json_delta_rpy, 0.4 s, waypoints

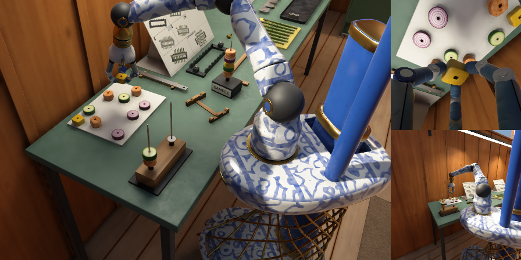R 467 -408 955, 10 -18 -98, 82 -54 19, 34, tips 0 -25 146, 22 12 146, -22 12 146. Base. Camera 518 672 1676, -22 -70 -68, -96 27 3

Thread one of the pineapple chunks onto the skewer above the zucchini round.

{"arm": {"position": {"x": -10.4, "y": 89.2, "z": 40.0}, "rotation": {"roll": 0.9, "pitch": 0.0, "yaw": -2.5}, "grip": 0.13, "thumb": {"thumb_x": 0.0, "thumb_y": 6.7, "thumb_z": -2.6}, "index": {"index_x": -10.6, "index_y": -5.7, "index_z": -4.7}, "middle": {"middle_x": 10.9, "middle_y": -5.3, "middle_z": -4.3}}, "base": {"forward": 0.0, "left": -0.1, "turn_left": 0.0}}
